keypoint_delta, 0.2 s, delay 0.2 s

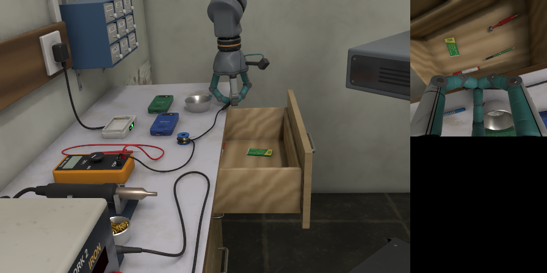R 50 358 1045, 2 100 3, -82 3 -56, 4, tips 0 -10 131, 6 2 131, -12 6 131. Camera 552, -3 39 92, 100 7 0

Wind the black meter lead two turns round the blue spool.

R493498481497500501505500505t500507495i489495490m513494491
